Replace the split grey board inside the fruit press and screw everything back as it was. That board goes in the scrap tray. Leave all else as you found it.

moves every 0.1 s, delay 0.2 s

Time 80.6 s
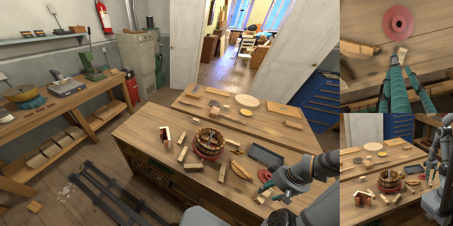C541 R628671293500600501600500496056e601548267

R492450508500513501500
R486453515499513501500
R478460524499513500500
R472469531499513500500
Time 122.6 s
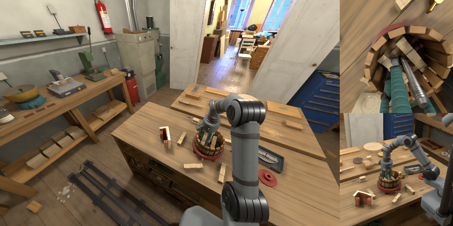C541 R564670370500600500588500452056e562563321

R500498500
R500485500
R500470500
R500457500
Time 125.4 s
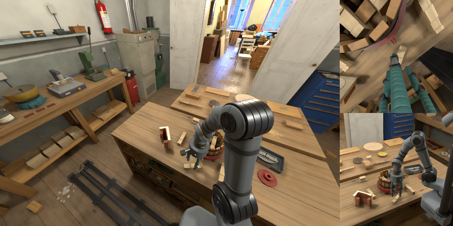C541 R539674332500600500587500452056e546550300

R499514502
R500517501
R500517500
R500517499
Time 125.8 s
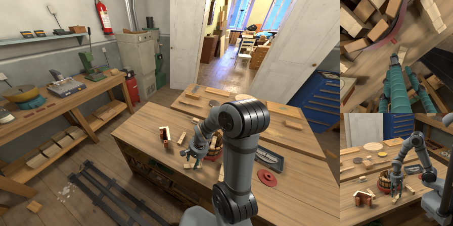C541 R538677332500600500587500452056e545552305

R500515499
R500509500
hold
hold
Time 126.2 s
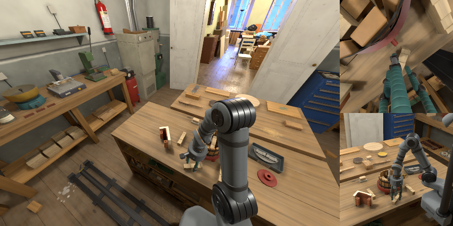C541 R538684332500600500588500452056e543555310

R500499500500500500460
R500500500500500500460
R500500500500500500460
R500500500500500500460
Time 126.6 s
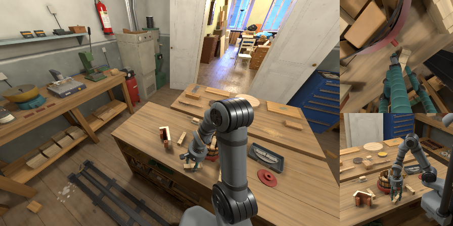C541 R538684332500600500588500452053e543555310

R500500500500500500460
hold
hold
hold
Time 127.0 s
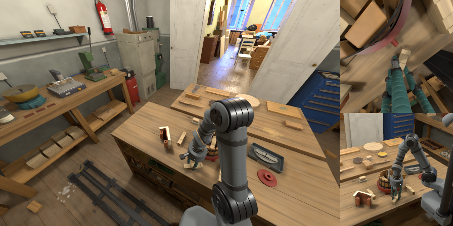C541 R538684332500600500587500452039e543555310

hold
hold
R500484500
R500468500
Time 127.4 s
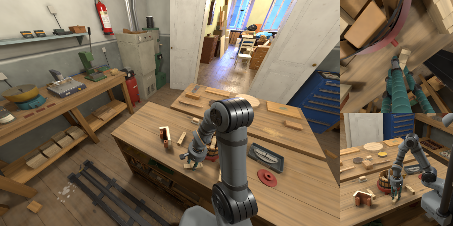C541 R538684332500600500587500452038e543555310

R500455499500503500500
R500448499500507500500
R500444500499509500500
R501445500499510500500
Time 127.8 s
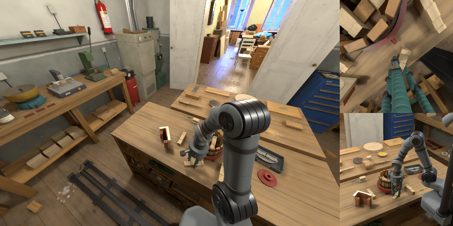C541 R538670332500600501586501449038e547548294

R502445501499510500500
R504446503499511499500
R512453512499511499500
R522462523499510500500
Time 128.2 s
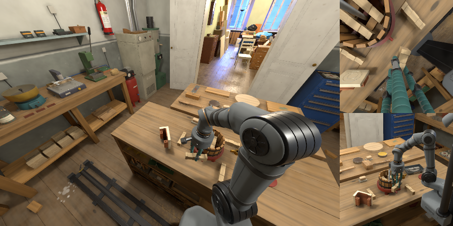C541 R539646333499600501578501437038e551545280

R531477533499510500500
R537490539500511500500
R539498541501511500500
R538499540501510499500
